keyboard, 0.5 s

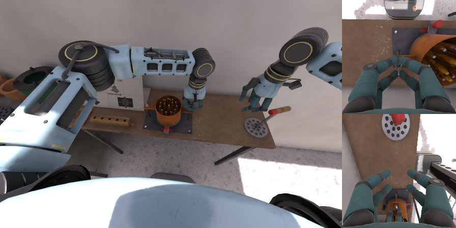R 307 363 277, 0 100 1, -12 1 -99, 33, tips 19 -25 131, 19 25 131, -19 25 131, -19 -25 131. L 94 435 322, 0 100 0, -99 0 11, 0, tips 19 5 130, 19 -8 130, -19 -7 130, -19 6 130. Base. Head 7 57. Camera 1369, 0 84 54, 100 0 0

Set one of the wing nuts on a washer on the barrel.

L> a1 f1 s1 e44
